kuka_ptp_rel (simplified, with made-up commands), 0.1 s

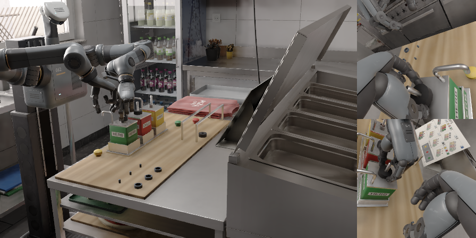R joints 82 100 -68 115 123 -61 -23, 528 -279 234, -2 -2 -100, 59 81 -3, 36, tips 17 21 124, 26 73 125, 6 73 125, -13 40 66. L joints 91 40 -78 109 74 -54 38, 513 -137 160, 0 1 -100, -55 84 1, 18, tips 16 -22 123, 26 -69 125, 6 -44 68, -13 -40 60. Torso joints 635. Base. Camera 1390 -1450 649, -41 86 -31, 90 43 -2

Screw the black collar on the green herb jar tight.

R: GRIP(36.5)
L: PTP_REL {A1 -0.94, A2 -1.85, A3 2.60, A4 -4.31, A5 8.40, A6 -1.93, A7 -15.52}
L: GRIP(3.0)
L: SET_middle({middle_x 0.0, middle_y 0.0, middle_z -1.7})
L: SET_ring({ring_x 0.0, ring_y -1.0, ring_z -1.7})
